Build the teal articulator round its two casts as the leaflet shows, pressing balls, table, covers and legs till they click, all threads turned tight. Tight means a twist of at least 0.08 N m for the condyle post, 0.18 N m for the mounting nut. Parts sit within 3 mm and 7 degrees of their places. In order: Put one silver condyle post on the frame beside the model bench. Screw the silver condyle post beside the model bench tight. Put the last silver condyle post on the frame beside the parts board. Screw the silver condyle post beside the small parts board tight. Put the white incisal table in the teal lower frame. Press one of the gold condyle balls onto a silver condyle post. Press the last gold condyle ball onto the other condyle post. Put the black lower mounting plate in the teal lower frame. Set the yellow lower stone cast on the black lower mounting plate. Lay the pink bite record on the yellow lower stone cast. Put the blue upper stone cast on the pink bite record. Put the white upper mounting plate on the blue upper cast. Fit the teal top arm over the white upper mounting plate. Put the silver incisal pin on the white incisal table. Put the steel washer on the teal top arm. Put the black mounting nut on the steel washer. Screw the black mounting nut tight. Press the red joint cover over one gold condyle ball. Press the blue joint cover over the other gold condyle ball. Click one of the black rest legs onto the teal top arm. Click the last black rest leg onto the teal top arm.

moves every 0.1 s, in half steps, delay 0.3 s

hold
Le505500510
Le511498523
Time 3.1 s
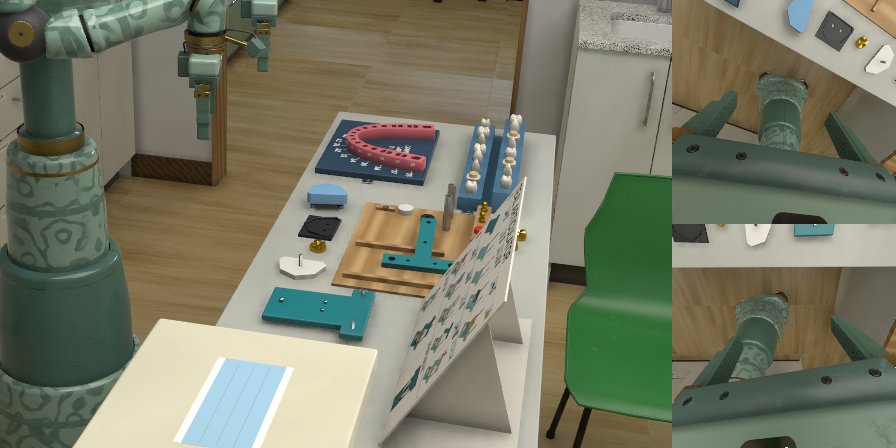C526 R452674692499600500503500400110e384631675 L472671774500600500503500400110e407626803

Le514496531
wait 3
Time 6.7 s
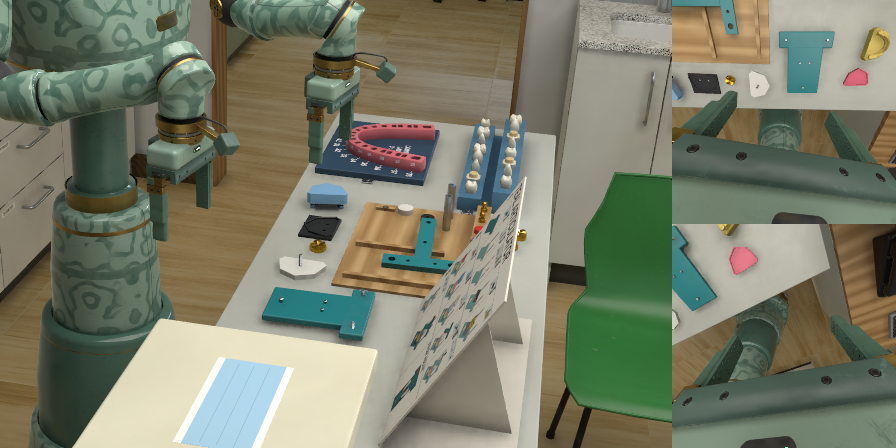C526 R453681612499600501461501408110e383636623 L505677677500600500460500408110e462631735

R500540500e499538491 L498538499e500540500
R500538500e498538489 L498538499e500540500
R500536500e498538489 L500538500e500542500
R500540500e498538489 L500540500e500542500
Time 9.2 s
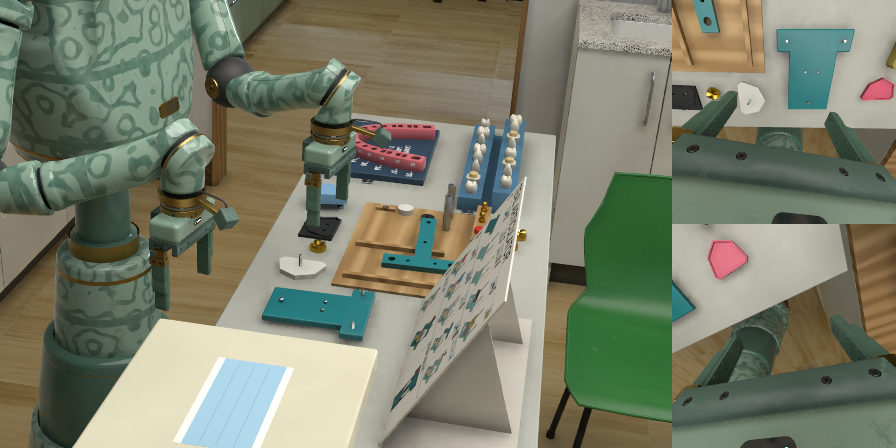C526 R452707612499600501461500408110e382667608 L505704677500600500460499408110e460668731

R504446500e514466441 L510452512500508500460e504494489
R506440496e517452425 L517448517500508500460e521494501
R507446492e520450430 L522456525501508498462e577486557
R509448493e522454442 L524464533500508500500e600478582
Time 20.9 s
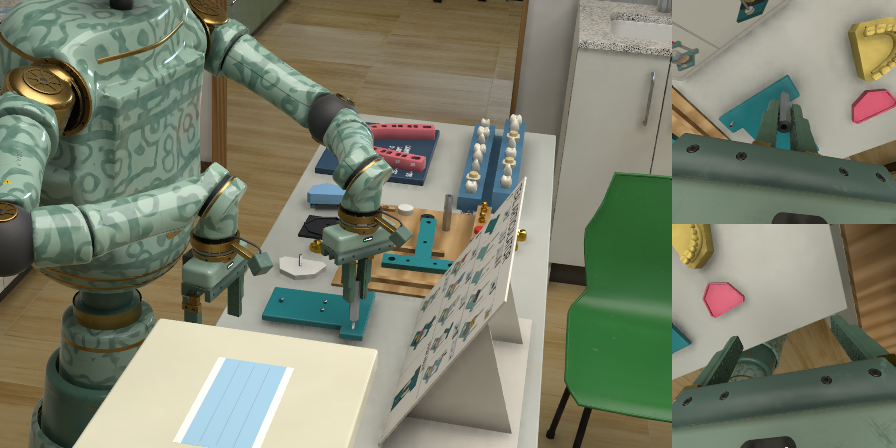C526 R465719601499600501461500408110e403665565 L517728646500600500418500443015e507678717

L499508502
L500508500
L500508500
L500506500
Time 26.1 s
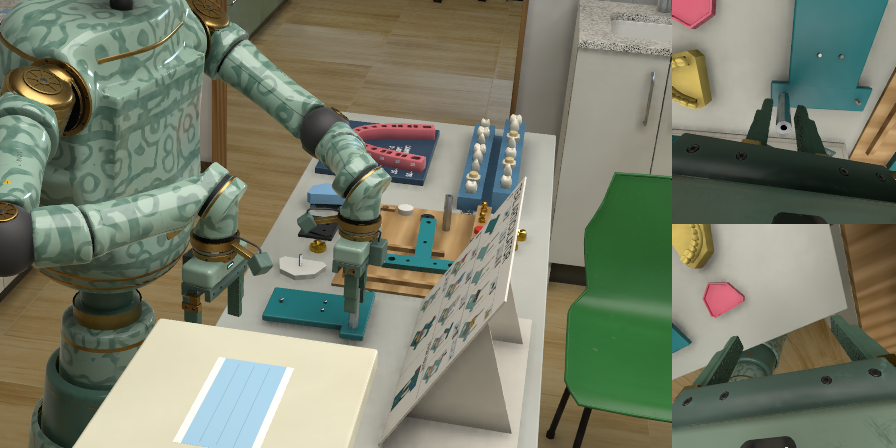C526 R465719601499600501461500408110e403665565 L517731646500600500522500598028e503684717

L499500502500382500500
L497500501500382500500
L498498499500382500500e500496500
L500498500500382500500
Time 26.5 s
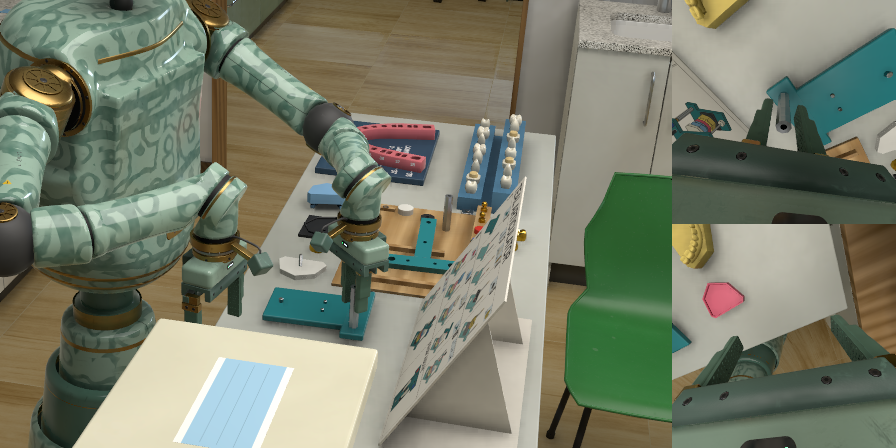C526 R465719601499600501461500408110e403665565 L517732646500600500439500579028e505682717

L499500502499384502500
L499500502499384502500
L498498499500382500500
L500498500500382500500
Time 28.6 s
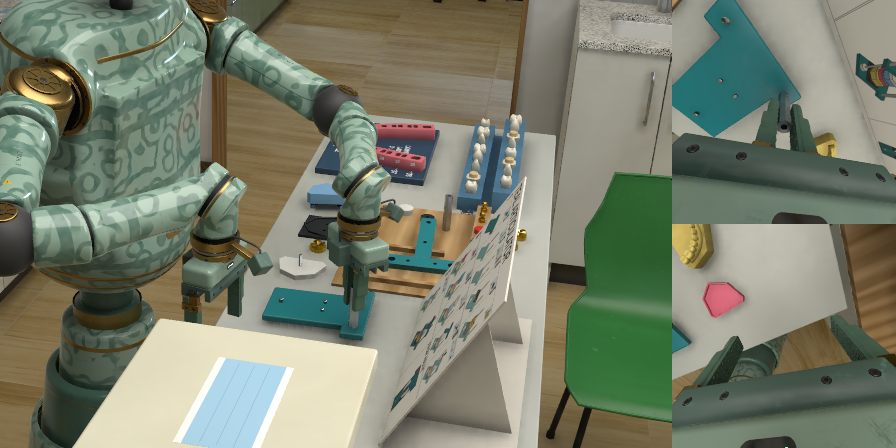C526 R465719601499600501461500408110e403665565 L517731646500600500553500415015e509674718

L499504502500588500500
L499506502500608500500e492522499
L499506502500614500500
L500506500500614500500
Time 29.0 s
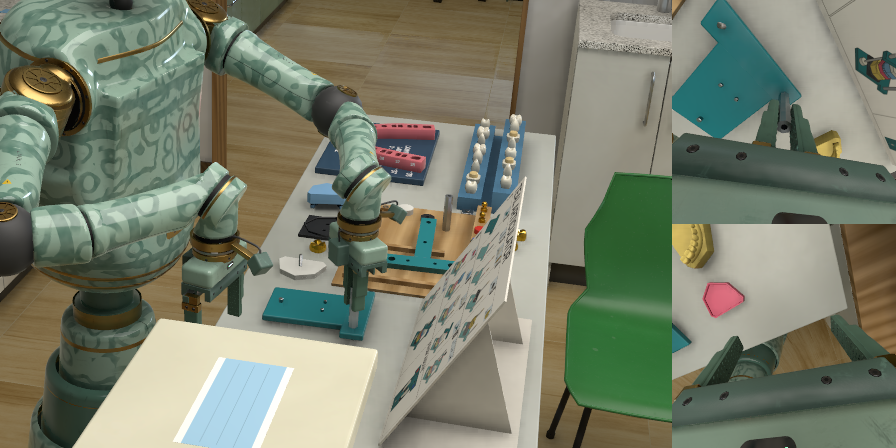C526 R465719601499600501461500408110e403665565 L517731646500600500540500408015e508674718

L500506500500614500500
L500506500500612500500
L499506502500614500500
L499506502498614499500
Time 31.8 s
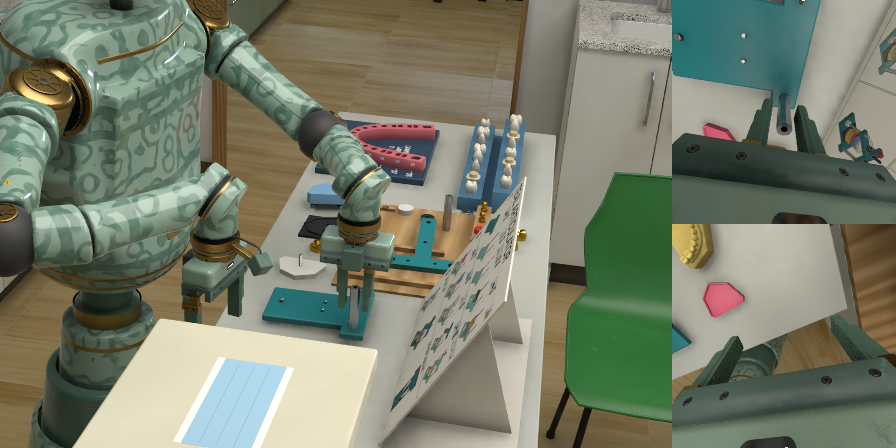C526 R465719601499600501461500408110e403665565 L517732646500600500597500477028e502685717

L499500502500408500500
L499498502500388500500
L500498500500384500500
L500498500500380500500
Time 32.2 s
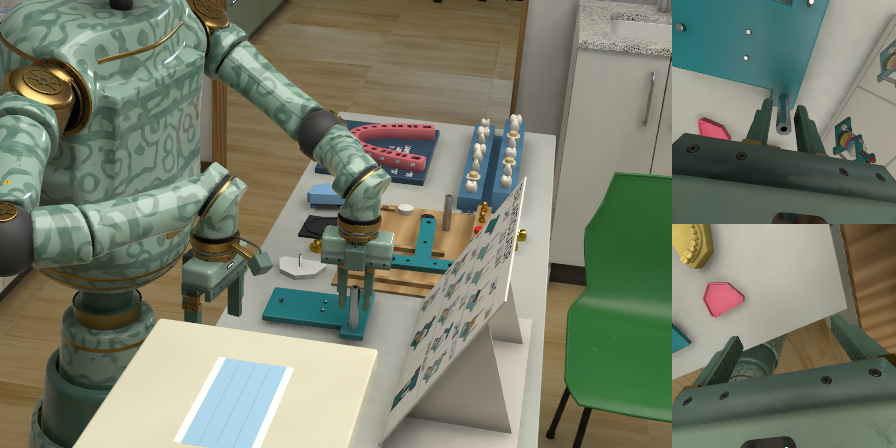C526 R465719601499600501461500408110e403665565 L517732646500600500600500503028e502685717

L500500500500382500500
L500500500500382500500
L497500501500384500500
L497500501500384500500
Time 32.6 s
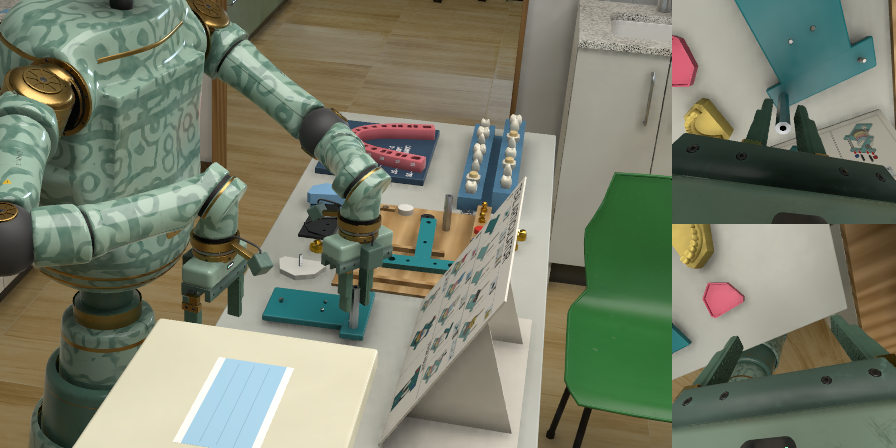C526 R465719601499600501461500408110e403665565 L517732646500600500561500579028e503684717

L500498500500384500500
L500498500500382500500
L500498500499382502500
L500498500499382502500
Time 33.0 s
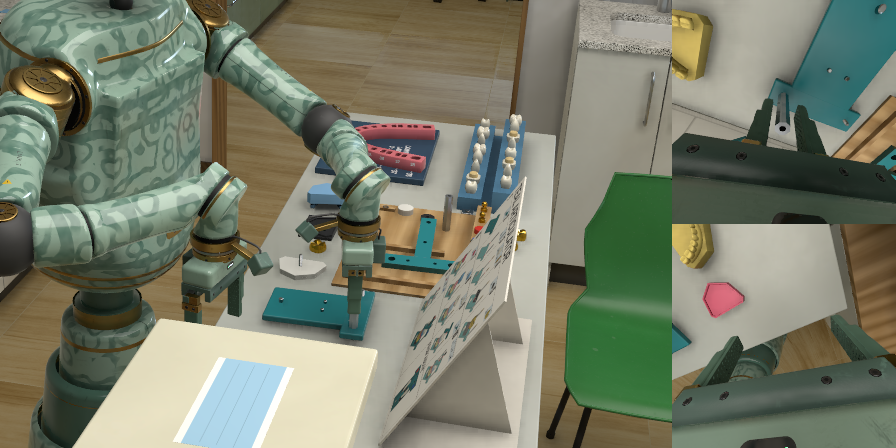C526 R465719601499600501461500408110e403665565 L517732646500600500478500598028e505682718

L500500500500382500500e502498501
L497500501500384500500
L497500501500384500500
L500498500500382500500
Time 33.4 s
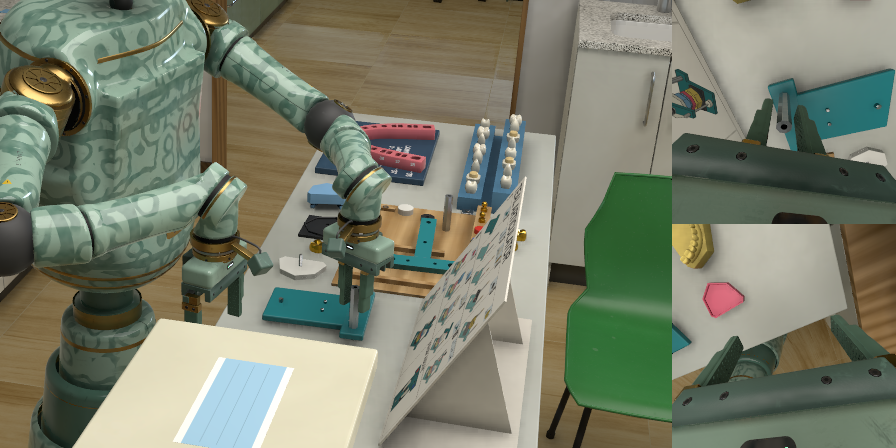C526 R465719601499600501461500408110e403665565 L517732646500600500410500544028e505681718

L500498500500382500500
L500498500499382502500
L499500502499384502500
L499500502500384500500
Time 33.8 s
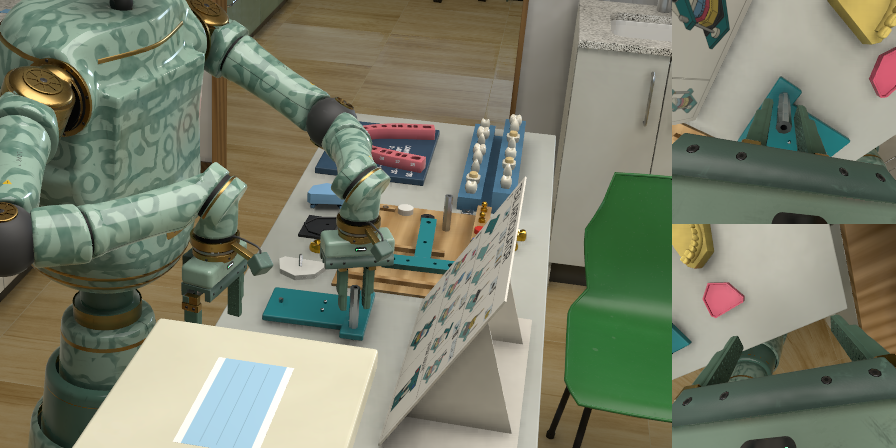C526 R465719601499600501461500408110e403665565 L517732646500600500409500458028e507678718

L500498500500382500500
L498498499500382500500
L498498499500388500500
L499500502500414500500
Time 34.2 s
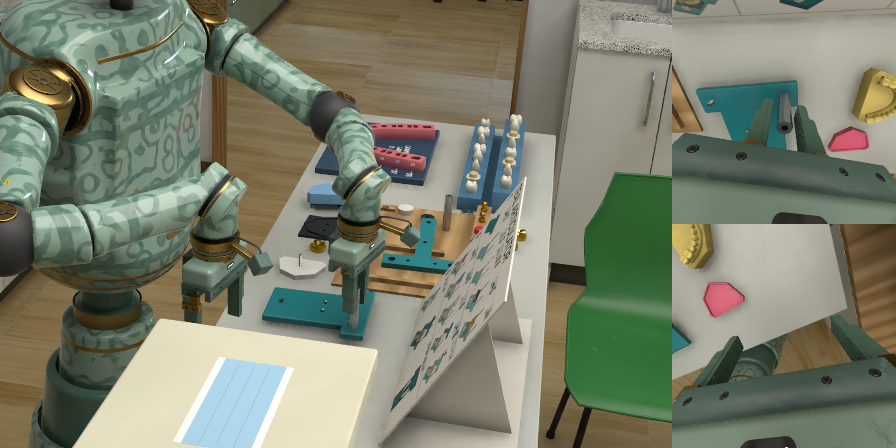C526 R465719601499600501461500408110e403665565 L517732646500600500464500407028e507677718

L499500502500442500500
L500498500498470499500
hold
hold
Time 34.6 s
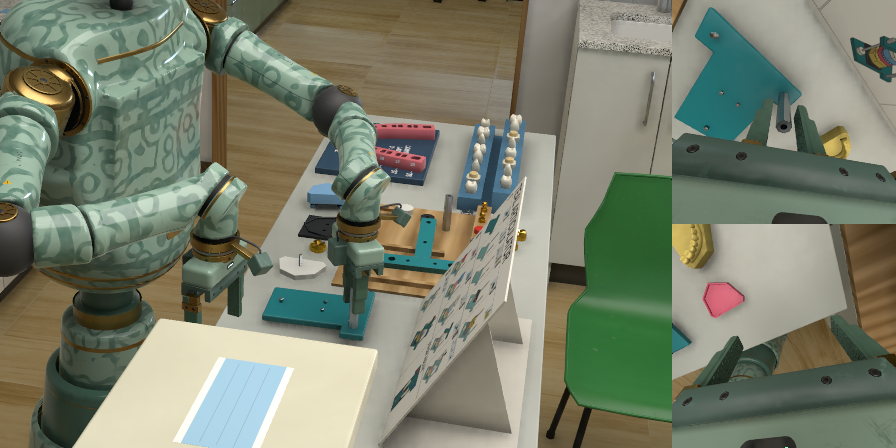C526 R465719601499600501461500408110e403665565 L517732646500600500546500411028e509674718

hold
L497500501500500500472
hold
hold
hold
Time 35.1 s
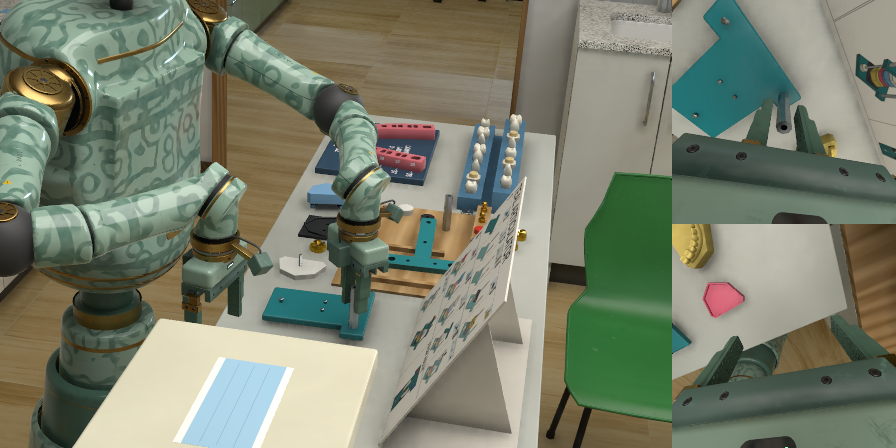C526 R465719601499600501461500408110e403665565 L517732646500600500553500415028e509673718

L500500500500526500500
L500502500500570500500
L499504502500600500500
L499504502500612500500
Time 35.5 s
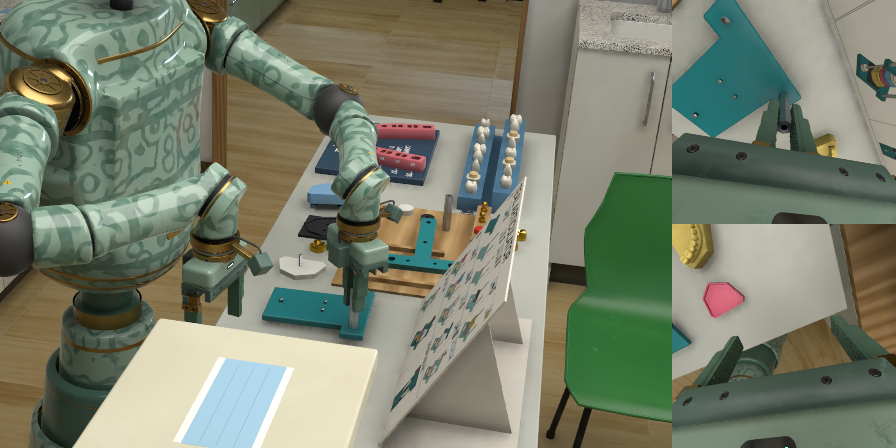C526 R465719601499600501461500408110e403665565 L517732646500600500551500414015e509674718

L499504502500614500500
L500504500500612500500e490520498
L500504500500612500500
L500504500500612500500
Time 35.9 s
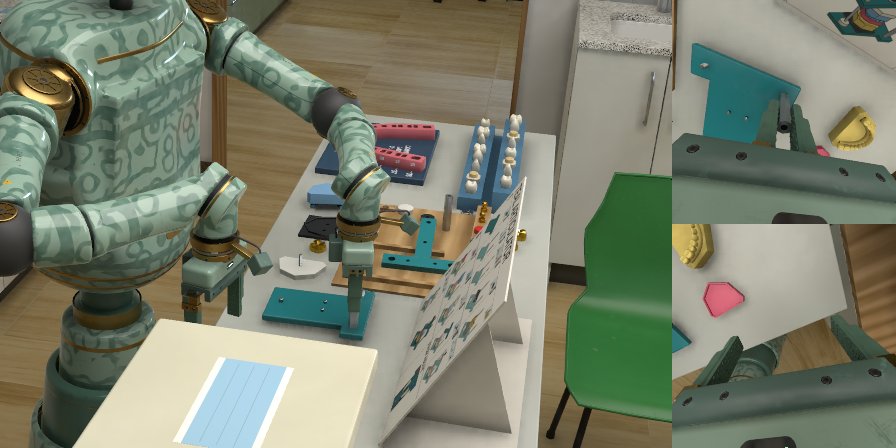C526 R465719601499600501461500408110e403665565 L517732646500600500479500402015e508676718

L500504500500610500500
L499504502500610500500
L499506502500612500500
L499506502500612500500
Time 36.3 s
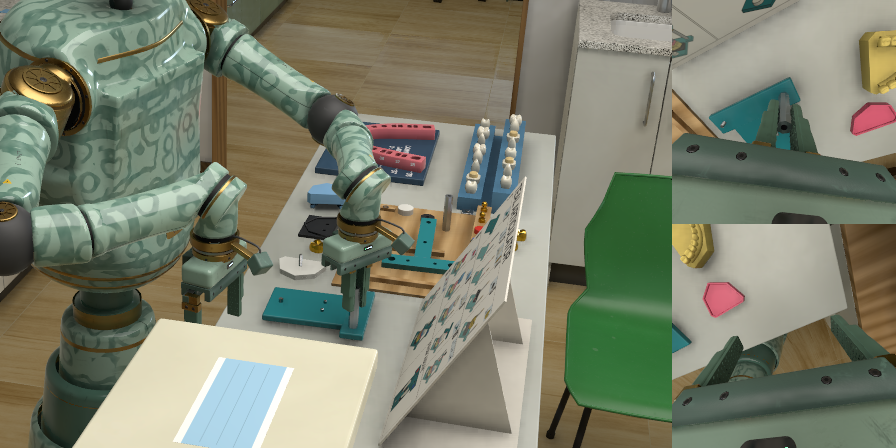C526 R465719601499600501461500408110e403665565 L517732646500600500418500442015e506678718

L499506502501612498500
L499506502500612500500
L499506502500612500500
L497506501500614500500
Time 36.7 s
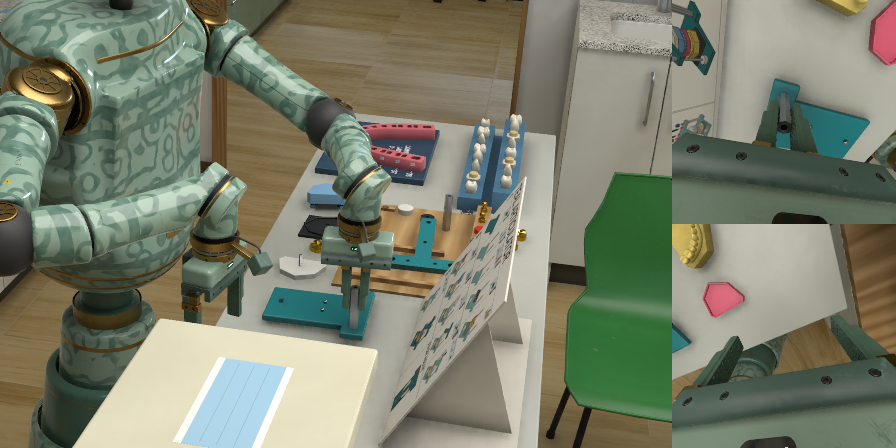C526 R465719601499600501461500408110e403665565 L517732646500600500405500532015e505681718

L499506502500612500500
L499506502500614500500
L499506502500612500500
L499506502500612500500
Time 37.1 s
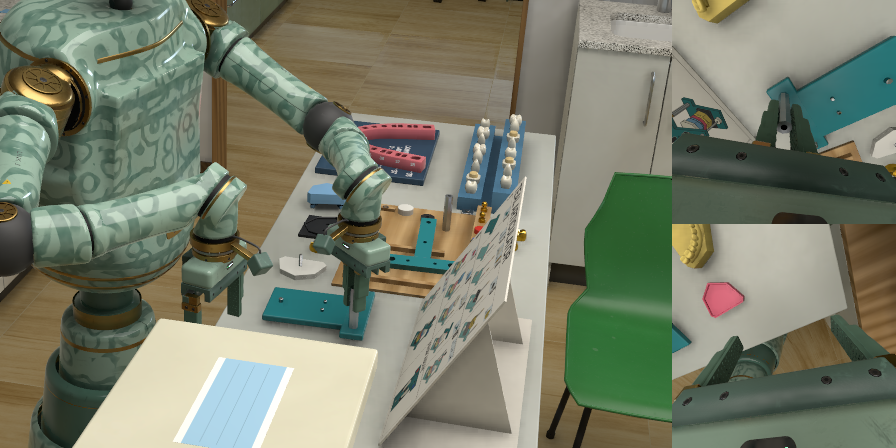C526 R465719601499600501461500408110e403665565 L517732646500600500451500587015e505682717

L499506504500612500500
L499506504500614500500
L499506504500614500500
L499506504500612500500
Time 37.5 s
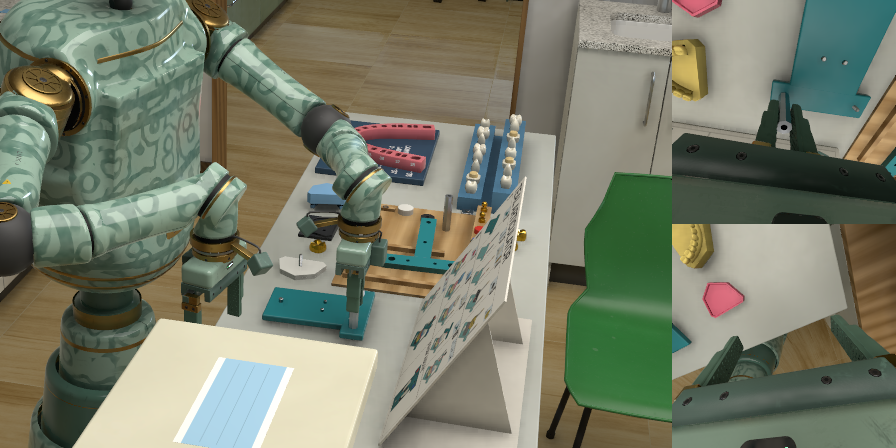C526 R465719601499600501461500408110e403665565 L517732646500600500543500590015e504683717

L499506504500610500500
L499506504500612500500
L499504504500588500500
L499502504500542500500
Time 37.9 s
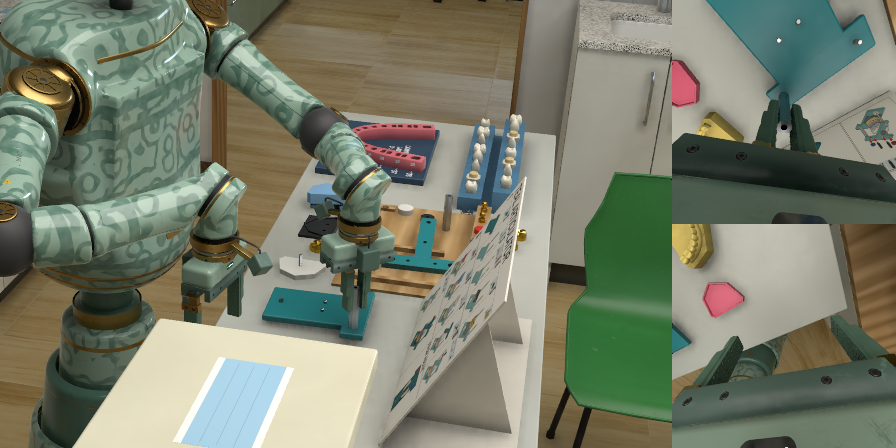C526 R465719601499600501461500408110e403665565 L517732646500600500593500537015e503684717

L499500504500510500513
hold
hold
hold
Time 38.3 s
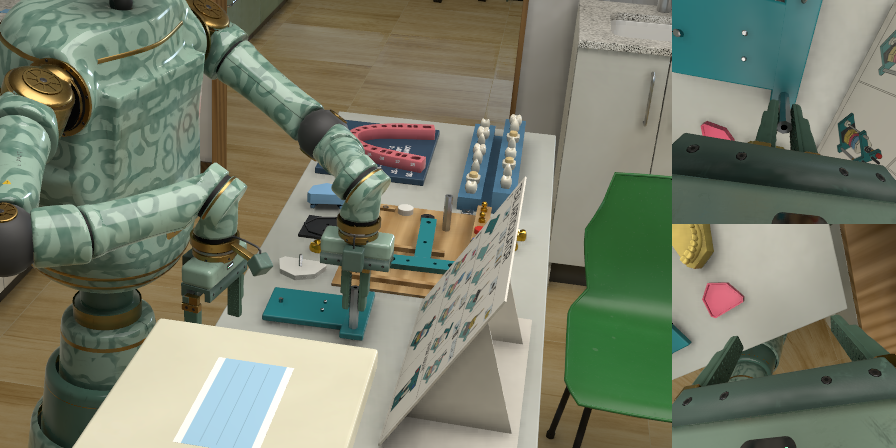C526 R465719601499600501461500408110e403665565 L517732646500600500597500477015e503685717

L500500500500474500500
L500498500500426500500
L500498500500394500500
L499500502500386500500e501500503
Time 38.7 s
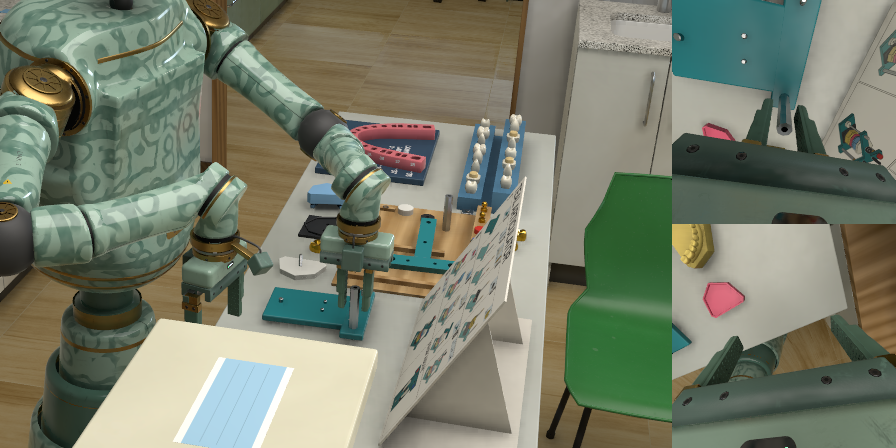C526 R465719601499600501461500408110e403665565 L517732646500600500597500478028e503685717

L499500502500384500500
L500500500500384500500
L500498500500384500500
L500498500500382500500
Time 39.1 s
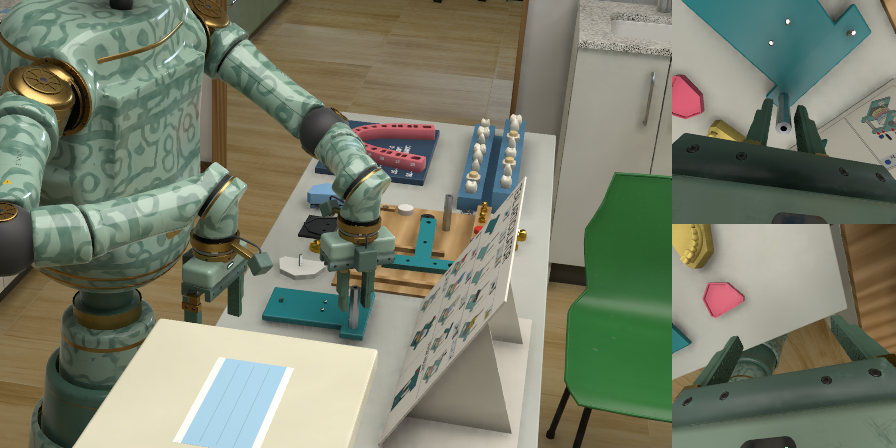C526 R465719601499600501461500408110e403665565 L517732646500600500584500555028e503684717

L500498500500384500500
L499500502500384500500
L497500501500382500500
L498498499500382500500
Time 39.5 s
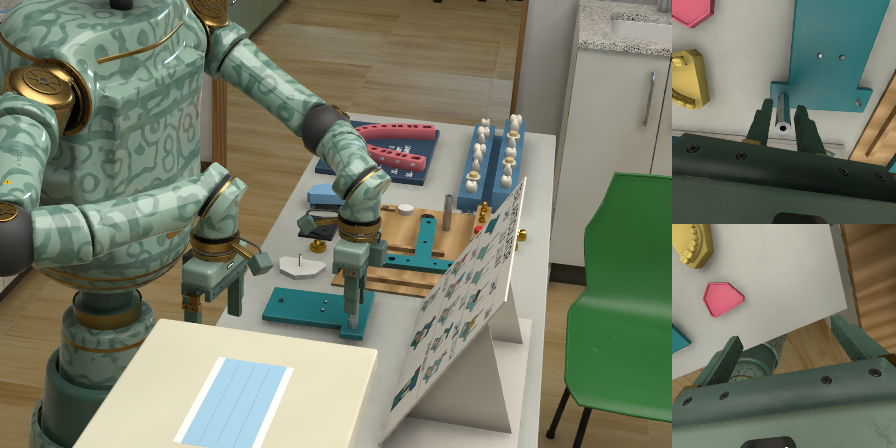C526 R465719601499600501461500408110e403665565 L517732646500600500522500598028e504683717

L500498500500382500500
L500498500500382500500
L500500500500382500500e502498501
L500500500500384500500
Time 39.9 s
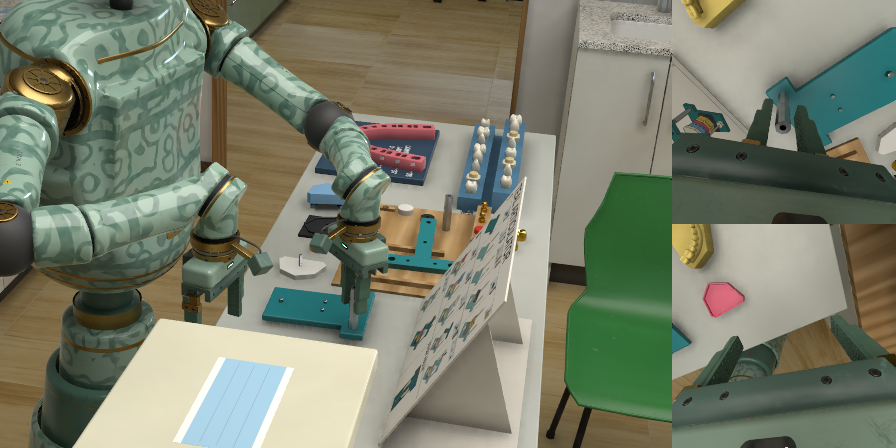C526 R465719601499600501461500408110e403665565 L517732646500600500430500571028e506680718

L498498499499384502500
L499498502499382502500
L499500502500384500500
L498500499500384500500
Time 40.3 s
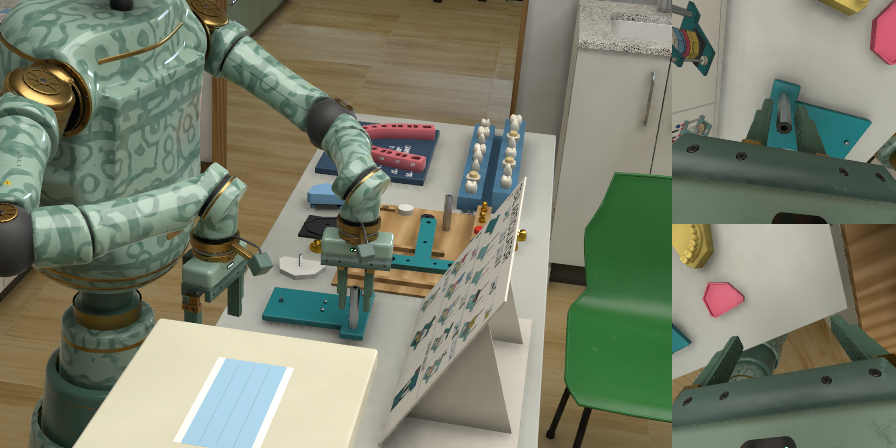C526 R465719601499600501461500408110e403665565 L517732646500600500400500490028e506679718

L500498500500382500500
L500498500500382500500
L499500502500384500500
L497498501500384500500
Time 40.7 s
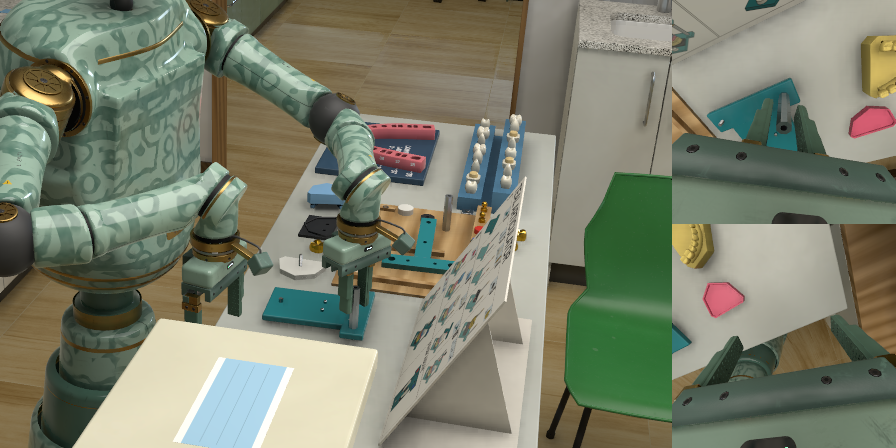C526 R465719601499600501461500408110e403665565 L517732646500600500436500424028e507677718

L499498502500398500500
L500498500497426501500
L500498500498456499500
L498500499500482500500
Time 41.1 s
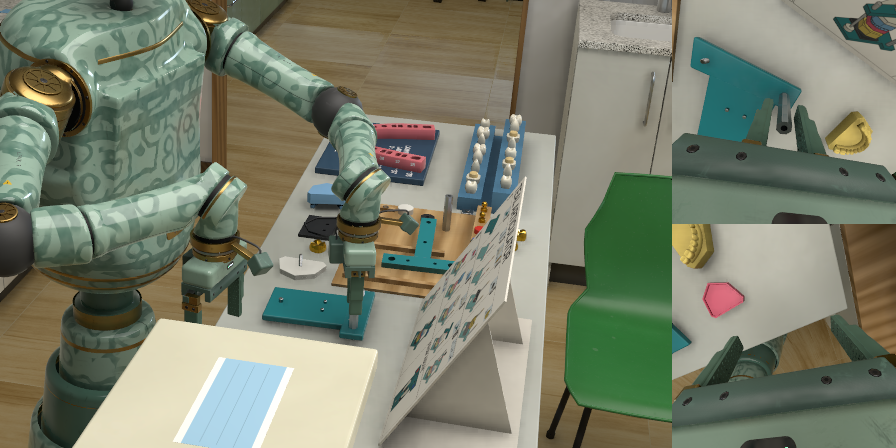C526 R465719601499600501461500408110e403665565 L517732646500600500518500402028e508674718

L498500499
hold
hold
L499500502500502500472
